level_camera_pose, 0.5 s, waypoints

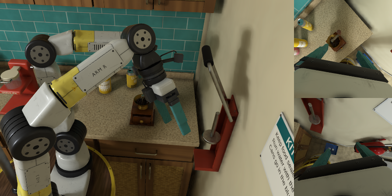R 90 514 502, 42 87 -27, 37 -44 -82, 98. L 12 704 953, 17 95 27, 52 15 -84, 110. Camera 1026, 1 64 77, 100 -2 0
R523628376542587473537456418098 L503676488517595527552515416110

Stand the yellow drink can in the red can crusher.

R528610397572564474549426454089 L489698532516586549585512449110
